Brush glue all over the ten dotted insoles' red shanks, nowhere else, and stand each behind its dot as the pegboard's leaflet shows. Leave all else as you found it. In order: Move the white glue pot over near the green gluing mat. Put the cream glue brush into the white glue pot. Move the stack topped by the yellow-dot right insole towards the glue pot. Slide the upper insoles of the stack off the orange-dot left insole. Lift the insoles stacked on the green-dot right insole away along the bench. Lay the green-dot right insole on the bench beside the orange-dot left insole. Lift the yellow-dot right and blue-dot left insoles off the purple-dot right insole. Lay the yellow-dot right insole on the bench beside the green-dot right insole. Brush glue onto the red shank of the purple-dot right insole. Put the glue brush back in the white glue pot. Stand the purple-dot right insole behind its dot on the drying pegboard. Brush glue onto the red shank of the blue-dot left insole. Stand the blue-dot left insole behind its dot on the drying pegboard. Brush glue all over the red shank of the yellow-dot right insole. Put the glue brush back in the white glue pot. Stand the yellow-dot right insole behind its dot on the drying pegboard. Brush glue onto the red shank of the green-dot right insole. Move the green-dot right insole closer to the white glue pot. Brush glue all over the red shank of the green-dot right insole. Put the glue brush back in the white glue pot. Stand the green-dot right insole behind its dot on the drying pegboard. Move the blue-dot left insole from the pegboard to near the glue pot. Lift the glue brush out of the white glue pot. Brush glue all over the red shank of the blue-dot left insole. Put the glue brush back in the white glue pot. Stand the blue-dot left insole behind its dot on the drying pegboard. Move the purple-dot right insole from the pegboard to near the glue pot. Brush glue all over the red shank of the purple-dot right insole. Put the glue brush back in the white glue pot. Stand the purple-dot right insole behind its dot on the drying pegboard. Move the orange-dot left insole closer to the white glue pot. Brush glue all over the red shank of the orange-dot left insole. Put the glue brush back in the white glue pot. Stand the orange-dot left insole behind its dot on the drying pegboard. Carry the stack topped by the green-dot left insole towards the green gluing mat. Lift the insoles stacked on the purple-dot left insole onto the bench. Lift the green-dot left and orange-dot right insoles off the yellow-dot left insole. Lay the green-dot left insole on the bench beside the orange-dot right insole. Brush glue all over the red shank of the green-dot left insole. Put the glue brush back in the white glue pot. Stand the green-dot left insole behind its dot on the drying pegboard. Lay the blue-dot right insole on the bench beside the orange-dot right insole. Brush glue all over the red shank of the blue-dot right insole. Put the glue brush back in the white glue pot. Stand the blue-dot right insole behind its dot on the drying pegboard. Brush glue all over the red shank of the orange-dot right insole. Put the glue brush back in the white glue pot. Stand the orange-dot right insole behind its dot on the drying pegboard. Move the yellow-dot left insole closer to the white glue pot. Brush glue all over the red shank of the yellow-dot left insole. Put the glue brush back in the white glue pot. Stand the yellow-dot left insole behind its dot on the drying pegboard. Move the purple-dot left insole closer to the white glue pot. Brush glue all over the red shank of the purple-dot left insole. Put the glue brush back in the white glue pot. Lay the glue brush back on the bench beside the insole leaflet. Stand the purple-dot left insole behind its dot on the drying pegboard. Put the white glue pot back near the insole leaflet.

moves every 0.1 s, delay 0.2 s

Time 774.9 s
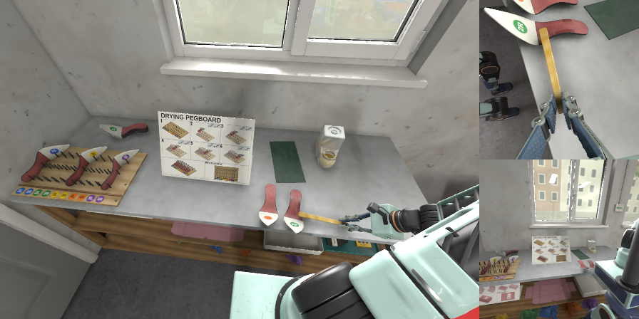C549 R607686327459585532522475594013e612544284 E506549

R457499511
R486496505499500500500
R516492503497500501500
R523488519492500504500
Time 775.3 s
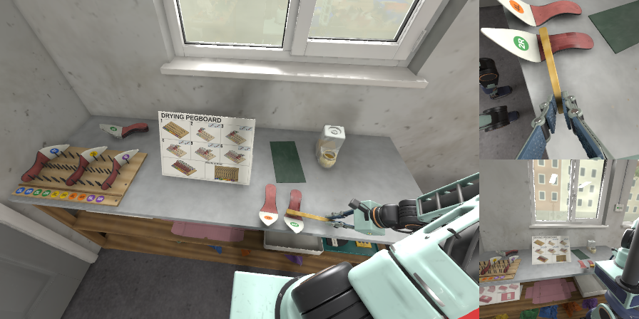C549 R592687331461586532522475594013e610542285 E506549

R517487537486500504500
R511490541484499503500
R508495534486500502500
R506499519492500501500
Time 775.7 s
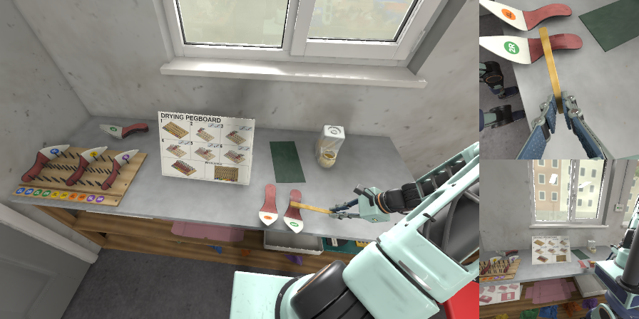C549 R598683337458587525523483596013e601541299 E506549

R502500506
hold
hold
R500491500
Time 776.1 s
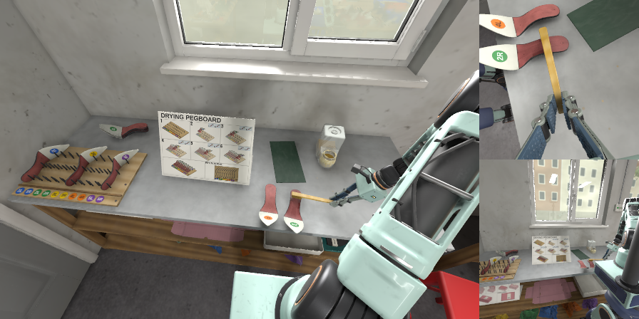C549 R601681348456589509522501597013e595545309 E506549

R499481503
R494472516500498496500
R489467530500496492500
R487466538499495489500
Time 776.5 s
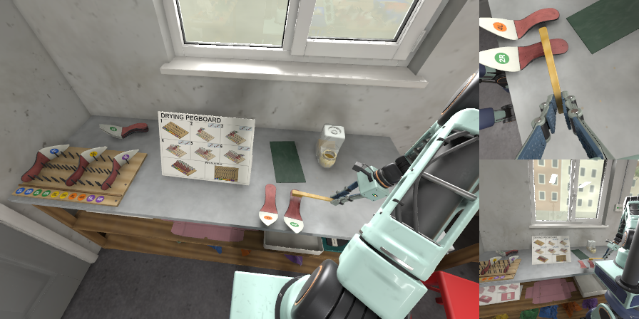C549 R601677349456589510523500597013e593542308 E506549

R487466540499495489500
R487466540500495489500
R487466539500495489500
R487466539499494489500
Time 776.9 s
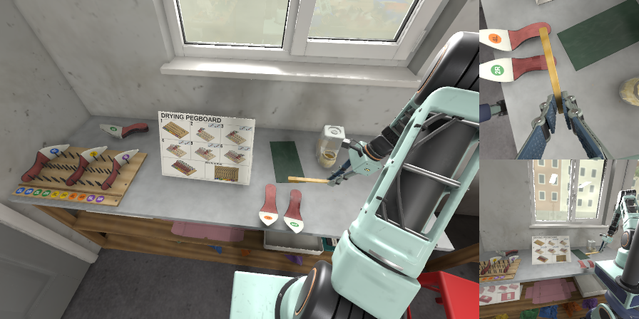C549 R595662364469595507516498599013e578533311 E506549

R487467540498494489500
R487467540498495489500
R487466539499495489500
R487467538499495489500
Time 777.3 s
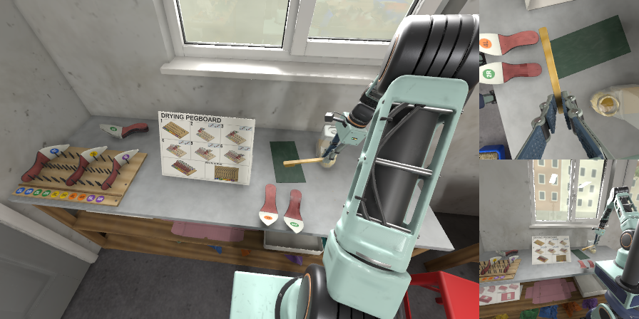C549 R590647381485599504506497600013e563530314 E506549

R488469537498495490500
R490476529498496492500
R494485519499497495500
R498493509
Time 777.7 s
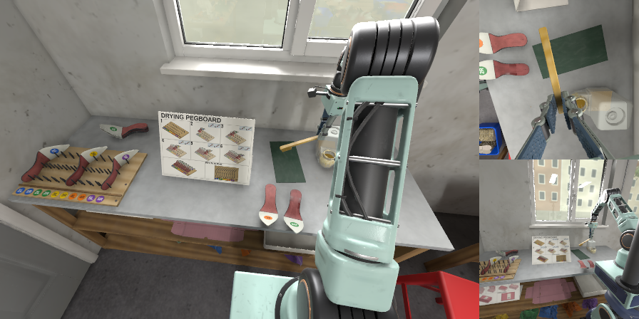C549 R584632398501600501498499600013e553533320 E506549

hold
R500500500
hold
hold
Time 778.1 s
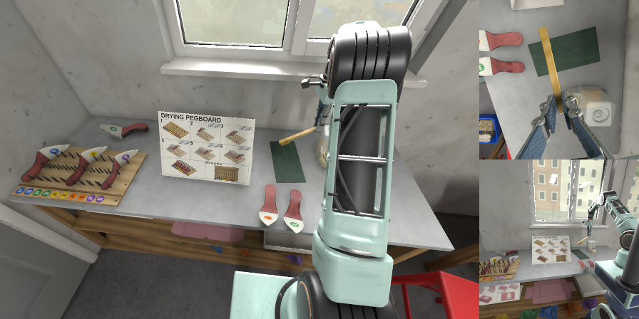C549 R582628403506600500496501600013e551536323 E506549

hold
B500498500
B500494500
R501500500 B500489500
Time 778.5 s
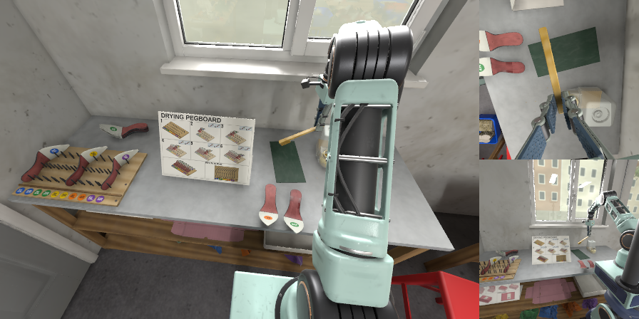C549 R582628403506600500496500600013e551536322 E506549

B500483500
R501500500500500500500 B500478500
B500473500
B500470500
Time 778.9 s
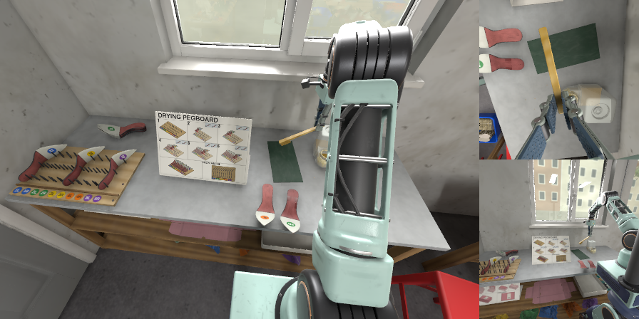C549 R582628403506600500496500600013e551536323 E506549

B500468500
B500466500
B500465500
B500465500
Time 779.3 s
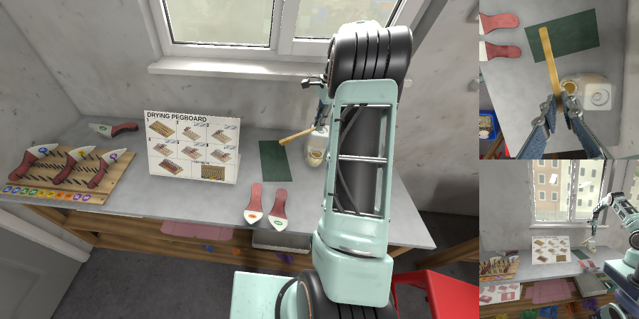C549 R582628403506600500496500600013e551536323 E506549

B499467500
B499470500
B500473501
B500477501
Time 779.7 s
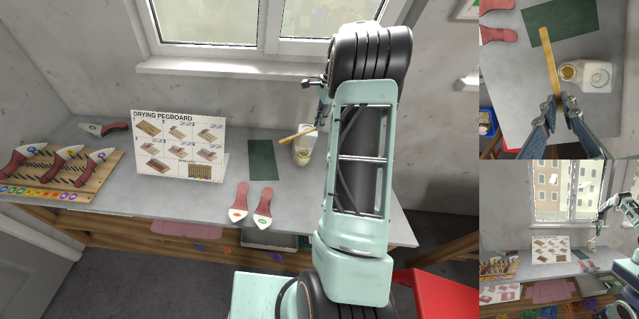C549 R582628403506600500496500600013e550536322 E506549

B500481500
B500487500
B500493500
hold
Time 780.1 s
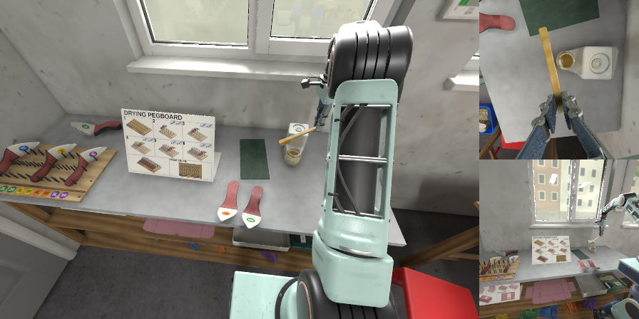C549 R582628403506600500496500600013e550536323 E506549

hold
hold
hold
hold
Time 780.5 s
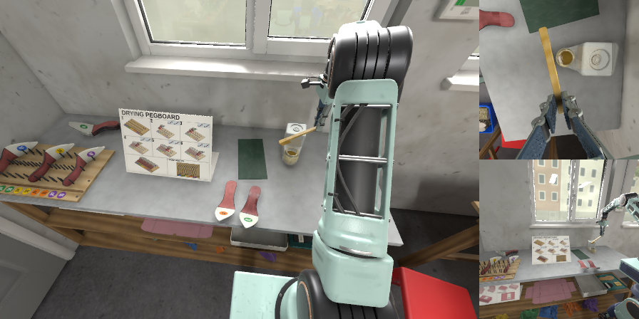C549 R582628403506600500496500600013e551536323 E506549

R499500502500500495500
R498500505500500490500
R496500507500500486500
R496500508501500484500
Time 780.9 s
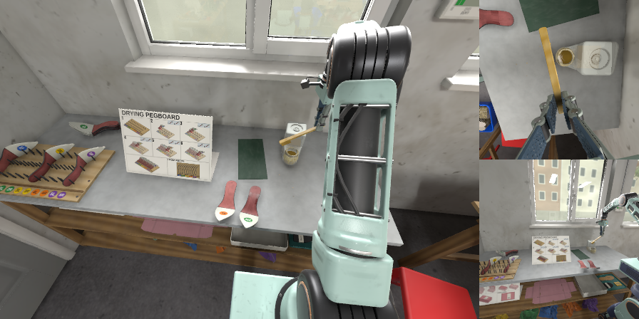C549 R582628404509600500495500600013e549536323 E506549

R496499509501500482500
R496499510500500482500
R496500510500500482500
R497499509501500482500
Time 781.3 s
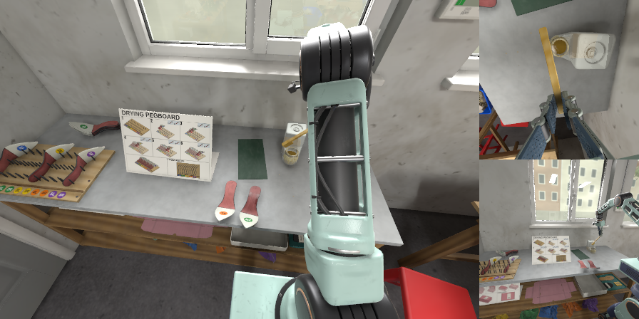C549 R580628407528596501496500600013e538537324 E506549

R496499508501500482500
R495500509501500482500
R496506508501500485500
R496512506500500489500
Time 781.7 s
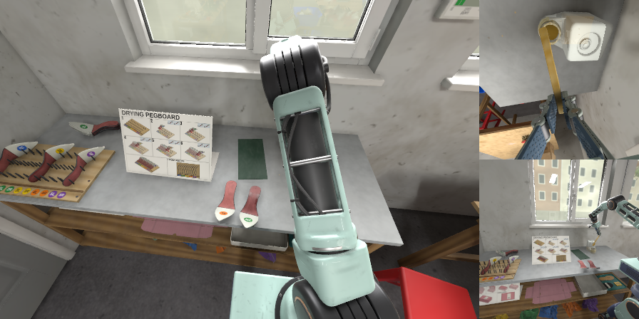C549 R579628411555583502496500600013e525544327 E506549

R497518502
R497523500
R499524500501499503500
R500523500500500505500
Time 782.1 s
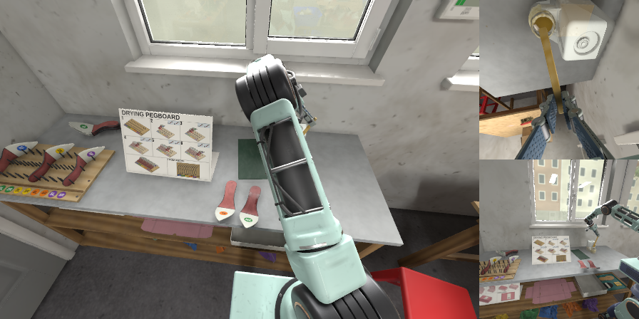C549 R577633413569573502496501600013e517552329 E506549

R502521500500500507500
R504520501500500507500
R506517500500500507500
R506515500500500508500
